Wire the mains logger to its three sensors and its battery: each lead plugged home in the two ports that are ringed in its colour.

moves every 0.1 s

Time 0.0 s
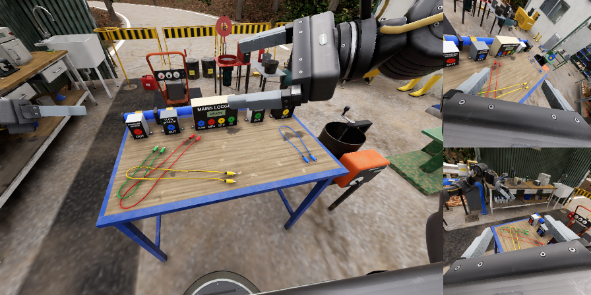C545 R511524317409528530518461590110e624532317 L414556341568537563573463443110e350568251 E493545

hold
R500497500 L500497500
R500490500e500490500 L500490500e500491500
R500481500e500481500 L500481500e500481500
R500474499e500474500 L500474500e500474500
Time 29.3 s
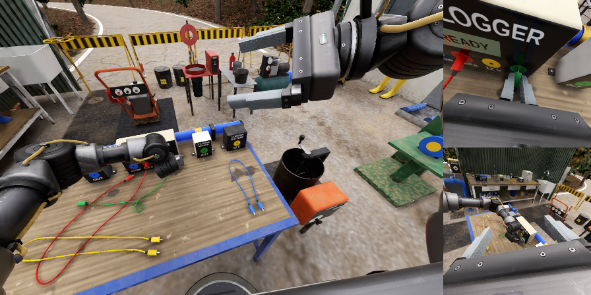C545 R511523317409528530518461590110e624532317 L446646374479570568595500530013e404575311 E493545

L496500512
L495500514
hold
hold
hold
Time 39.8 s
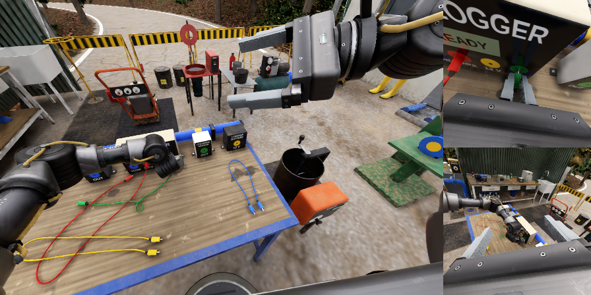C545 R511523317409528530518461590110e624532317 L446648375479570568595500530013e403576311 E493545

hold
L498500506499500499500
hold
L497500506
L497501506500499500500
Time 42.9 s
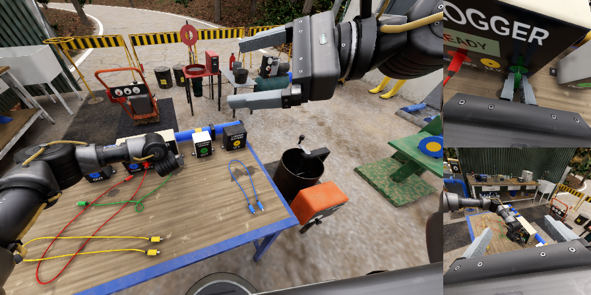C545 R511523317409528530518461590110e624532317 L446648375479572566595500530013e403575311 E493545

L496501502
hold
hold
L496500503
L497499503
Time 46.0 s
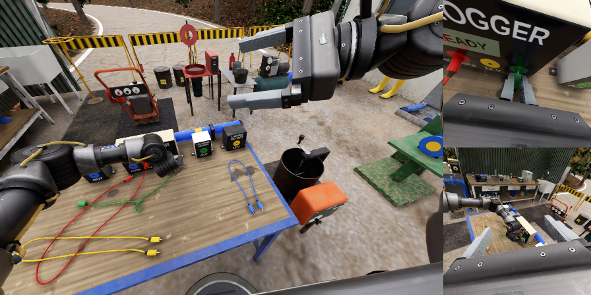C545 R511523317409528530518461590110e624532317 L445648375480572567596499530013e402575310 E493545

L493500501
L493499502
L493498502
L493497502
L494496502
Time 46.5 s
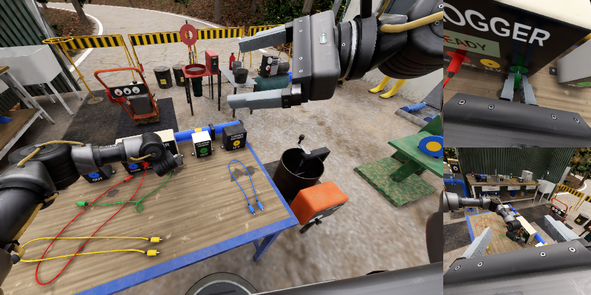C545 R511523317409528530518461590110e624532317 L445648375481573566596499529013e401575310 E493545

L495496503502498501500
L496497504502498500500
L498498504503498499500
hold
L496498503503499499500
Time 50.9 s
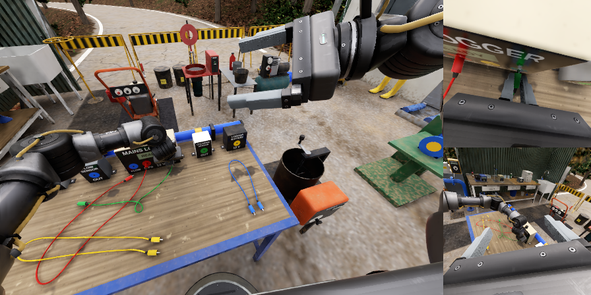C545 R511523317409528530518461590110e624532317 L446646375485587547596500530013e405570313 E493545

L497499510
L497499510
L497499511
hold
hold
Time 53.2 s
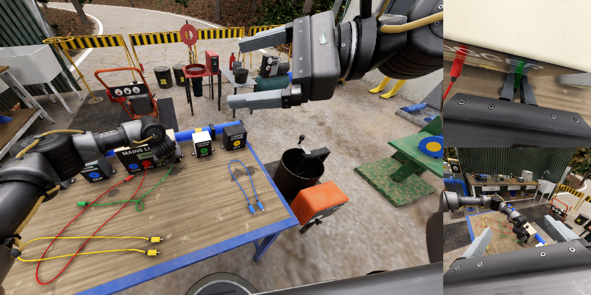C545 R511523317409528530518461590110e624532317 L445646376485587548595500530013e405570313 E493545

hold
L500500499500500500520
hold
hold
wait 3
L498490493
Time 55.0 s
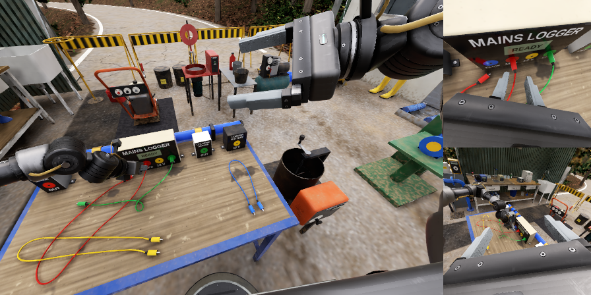C545 R511523317409528530518461590110e624532317 L418636355509579561599500486033e361566277 E493545

L459505482507519498500
L459507483507519498500
L458509484506519498500
L460511485506517498500
L464513489505514498500
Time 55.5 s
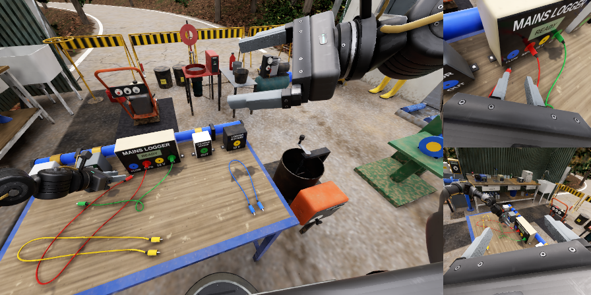C545 R511523317409528530518461590110e624532317 L398639347530572563590500457033e350566251 E493545

L475514494503509499500
L485513499501505499500
L495509502
L499505503
hold
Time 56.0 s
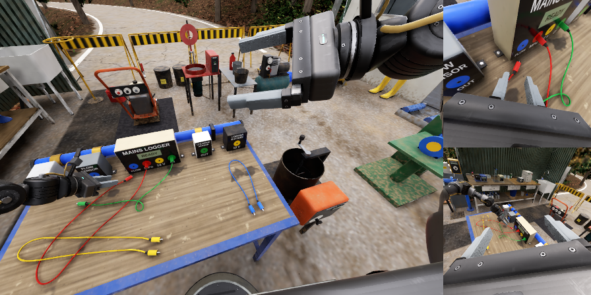C545 R511523317409528530518461590110e624532317 L391644346537570562586500449033e349568249 E493545

hold
hold
L503505504
L506510510
L509517516
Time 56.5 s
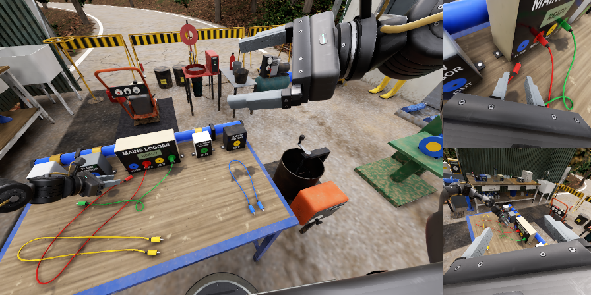C545 R511523317409528530518461590110e624532317 L392647348537569562586500449033e350569251 E493545

L511521520501500500500e510512525
L512522520
L510519518
L507514513
L505510508
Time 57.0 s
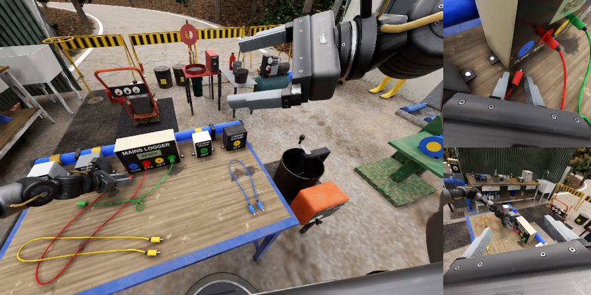C545 R511523317409528530518461590110e624532317 L397656356537569562586500449033e355575261 E493545

L503505504
L501502502
hold
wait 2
L500500500500500500467
hold
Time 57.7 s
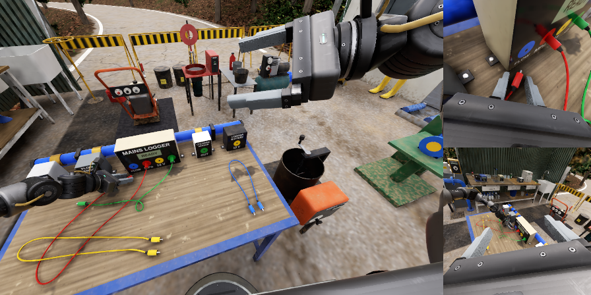C545 R511523317409528530518461590110e624532317 L397657357537569563586500449033e356576262 E493545

hold
hold
hold
hold
hold
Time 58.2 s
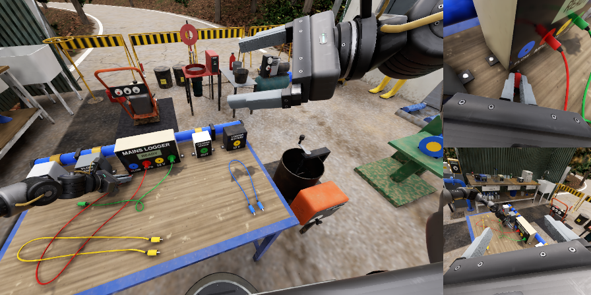C545 R511523317409528530518461590110e624532317 L397657357537569563586500449013e356576262 E493545

hold
hold
L496490497
L490480494500499500500
L475472488500494500500
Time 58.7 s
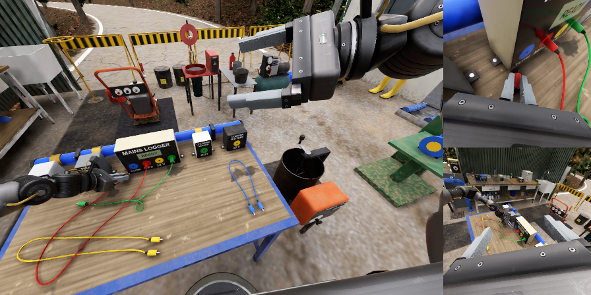C545 R511523317409528530518461590110e624532317 L395652356536569563587501450013e355574260 E493545

L463474481500488500500
L453479477500484500500
L451485477500482500500
L450489478500481500500
L451493478500480500500
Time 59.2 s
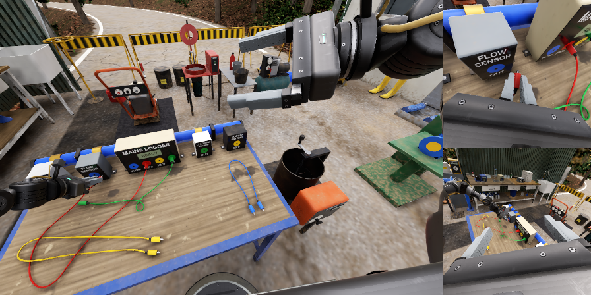C545 R511523317409528530518461590110e624532317 L373644346517569570597500476013e348566244 E493545

L451495479500481500500
L450496479500480500500
L450497479500481500500
L450500479500481500500
L447501479500480500500
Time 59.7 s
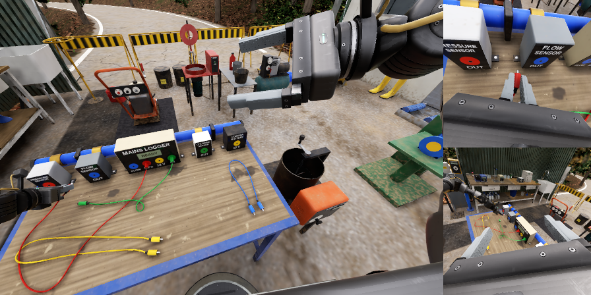C545 R511523317409528530518461590110e624532317 L349642336495569572600500508013e346562232 E493545

L447503481500481500500
L450504486500483500500
L457506491500487500500
L470506498500492500500
L481506503
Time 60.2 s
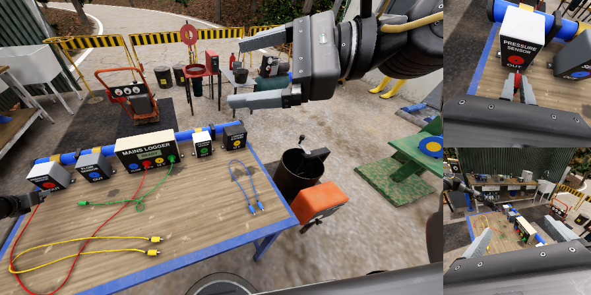C545 R511523317409528530518461590110e624532317 L328645331479569569596499529013e346562230 E493545

L491504505
hold
hold
L501500500
hold
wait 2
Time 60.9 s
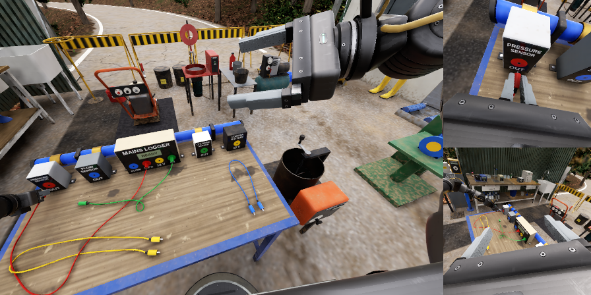C545 R511523317409528530518461590110e624532317 L327646332479569569596500529013e346563231 E493545

L499500502
L498500505500501500500
L497499508
L497499509499502501500
L497500510e501500510
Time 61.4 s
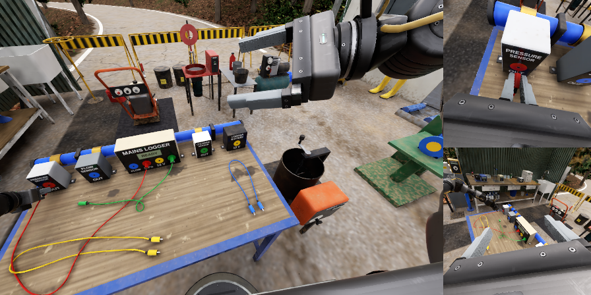C545 R511523317409528530518461590110e624532317 L326646335480569569596500528013e346564233 E493545

L497500510
L497500510
L497499510
L498499509
L497499510
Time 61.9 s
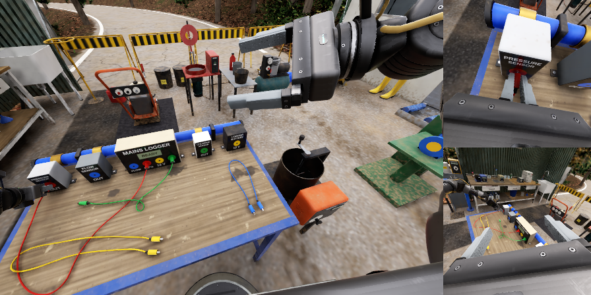C545 R511523317409528530518461590110e624532318 L325646338480571568596501527013e347564238 E493545

L497499509502499500500
L498499508
hold
R500500501
hold
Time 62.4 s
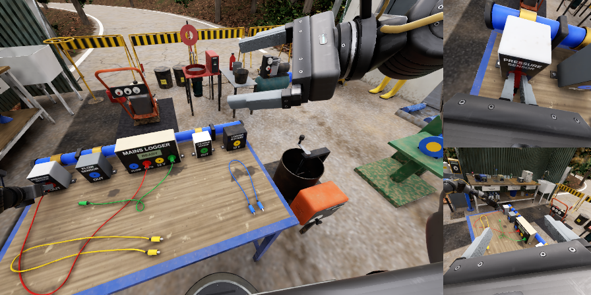C545 R511523317409528530518461590110e624532318 L324646339480570568596500528013e347565239 E493545

L499499504
L500499501
L500499500
L501499499
L501499499
hold
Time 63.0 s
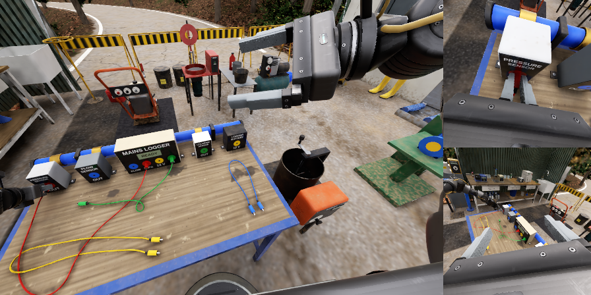C545 R511523317409528530518461590110e625532317 L325646338480569569596500528013e347564237 E493545

hold
L501499499500501500520
hold
hold
hold
hold
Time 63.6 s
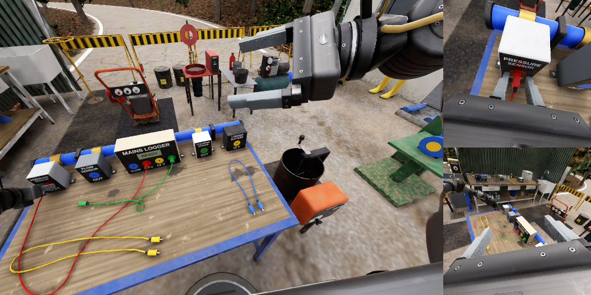C545 R511523317409528530518461590110e624532317 L325646338480569569596500527033e347564237 E493545

L500500500
hold
R500500500
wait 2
L506493492500500500496
L514486483500501500500
L527481475500508500500
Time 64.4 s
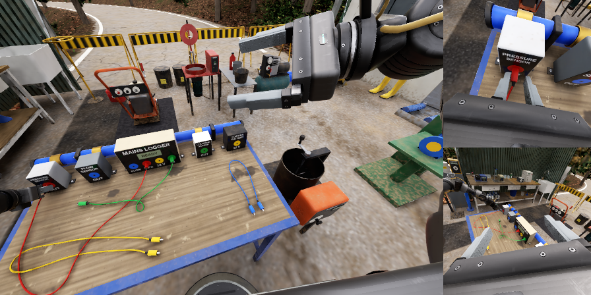C545 R511523317409528530518461590110e625532317 L328643334481570569596500526029e346562233 E493545

L538482473500516500500
L545487475500520500500
L546491478500522499500
L546494480499522499500
L545496481499522499500
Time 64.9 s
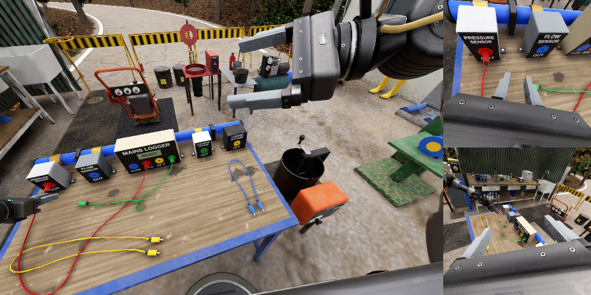C545 R511523317409528530518461590110e624532317 L349637323504570571600500494029e346556220 E493545

L544497482499522500500
L543497483500522500500
L542498485500522500500
L542499485500522499500
L541500484499522499500
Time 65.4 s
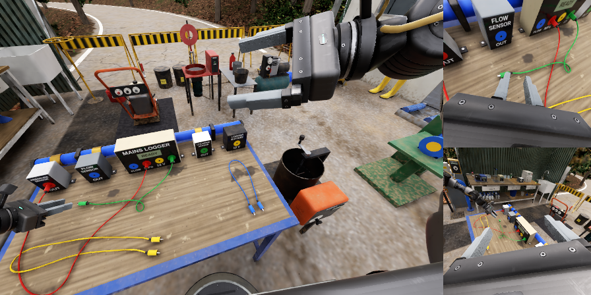C545 R511523317409528530518461590110e624532317 L369636315529570565591500459029e346554216 E493545

L540500485499522500500
L540500485500522500500
L540501485500522500500
L540501485500521500500
L540502486499521500500
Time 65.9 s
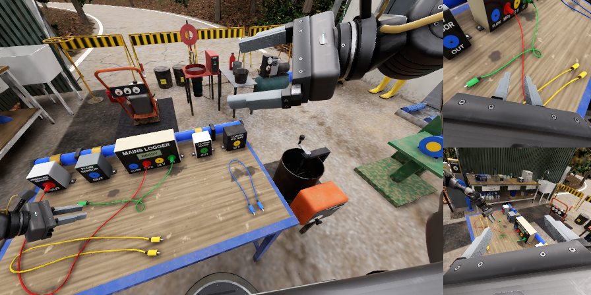C545 R511523317409528530518461590110e624532317 L388637308549571551571501430029e346554218 E493545

L541502485499522500500
L540503485499522500500
L541503485500521500500
L541503486500521500500
L542504485500521500500
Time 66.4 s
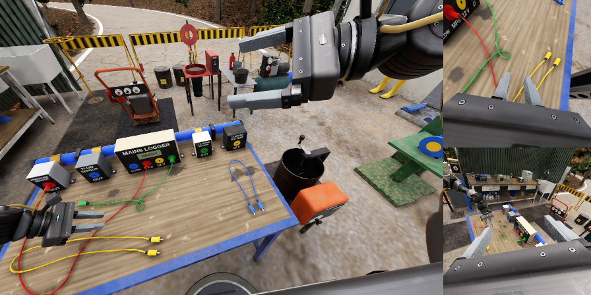C545 R511523317409528530518461590110e624532317 L408638301564571530542501409029e346558225 E493545

L542504485499521500500e501510528
L544505484499522500500
L545506485500521501500
L543508486500519500500
L538509488500516500500
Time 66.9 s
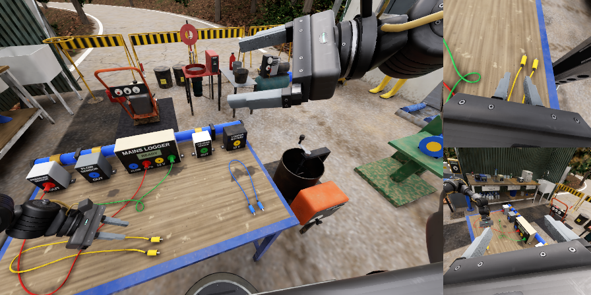C545 R511523317409528530518461590110e624532317 L428641293570571507510500400029e347564240 E493545

L528509492500511500500
L521508495500506500500
L512505497
L506502499
L501501500500500500500
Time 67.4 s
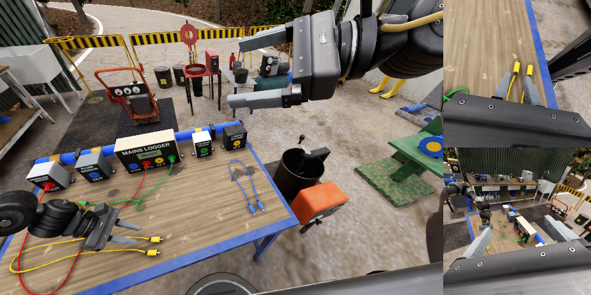C545 R511523317409528530518461590110e624532317 L436644292570572501502500400029e349568248 E493545

hold
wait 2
L505505500
L510511500
L517518500500501500500
L521521500
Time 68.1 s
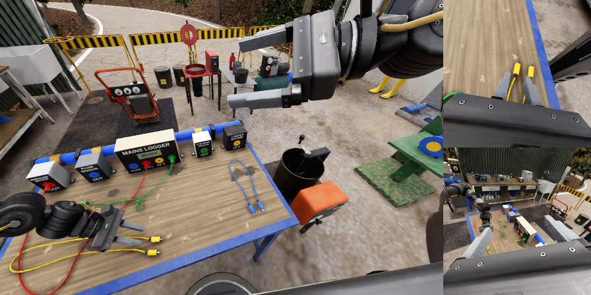C545 R511523317409528530518461590110e624532317 L439648292570572501501500400029e351571251 E493545

L521521500
L519519500
L513514500
L510510500
L505505500
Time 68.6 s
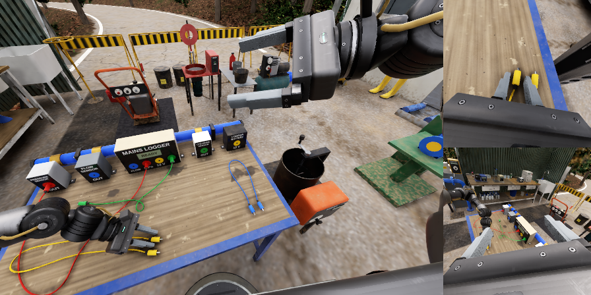C545 R511523317409528530518461590110e624532317 L447656292570572501501500400029e354579256 E493545

L502503500
hold
L500500500
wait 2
L500500500500500500471
hold
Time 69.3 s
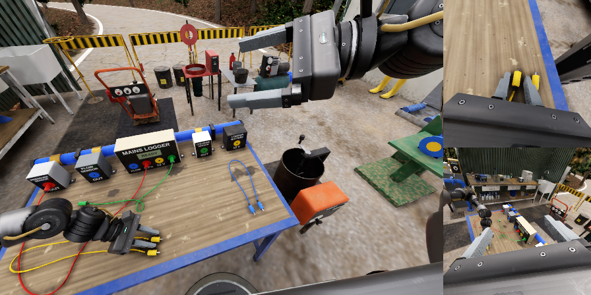C545 R511523317409528530518461590110e624532317 L448657292570572501501500400029e355579257 E493545

hold
hold
hold
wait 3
L500488505
L500478512500498501500
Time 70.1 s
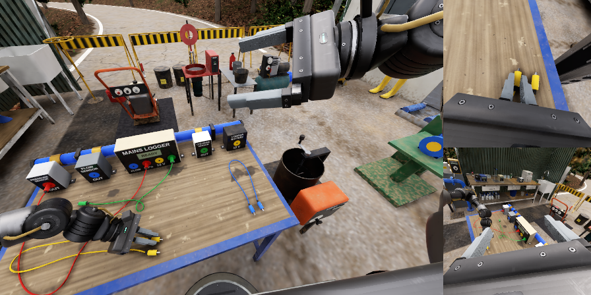C545 R511523317409528530518461590110e624532317 L448656292570571501501500400013e355579257 E493545

L499475520500492501500e497485503
L498479526500484500500
L497484529500479499500
L497488530500478499500
L497491530500478500500
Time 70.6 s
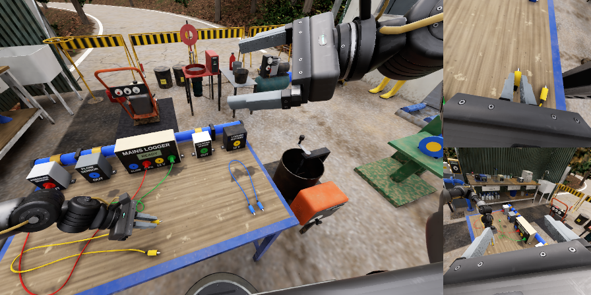C545 R511524317409528530518461590110e624532317 L447646304568572517525500403013e353575256 E493545

L497493530500478500500
L497494529500478500500
L497495529500478500500
L496496527500479500500
L495497527501478500500
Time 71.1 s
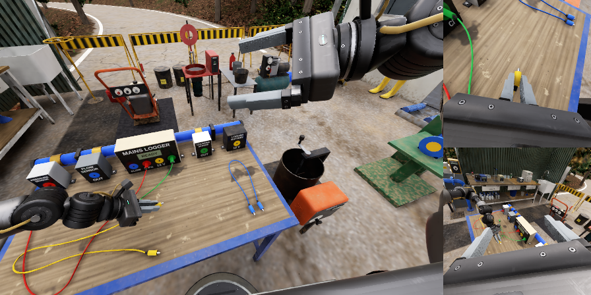C545 R511524317409528530518461590110e624532317 L445644318557572540558499418013e354577258 E493545

L495497526501478500500
L496498526500478501500
L495498526500478501500e509504519
L495498526500478500500
L495499526500478500500
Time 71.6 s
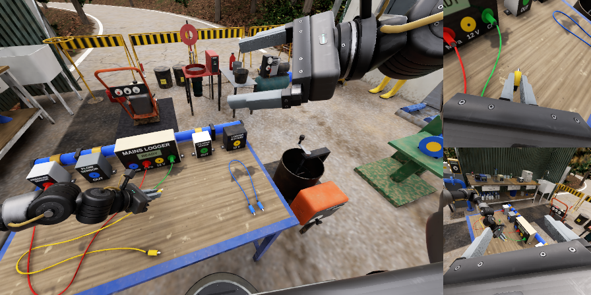C545 R511523317409528530518461590110e624532317 L443643331539572558583500445013e358579265 E493545

L495499526500479500500
L494500525500479501500
L494500525500478501500
L494500526500478500500
L494501526500478500500
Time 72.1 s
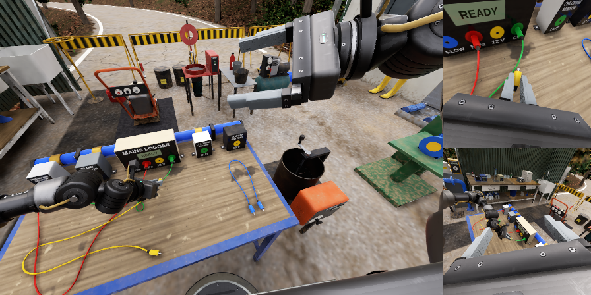C545 R511523317409528530518461590110e624532317 L440643343516572567597500477013e366581278 E493545

L493502526500478500500
L493502526500478501500
L492502528500478501500
L493502527500478500500
L493504525500480500500e536498531
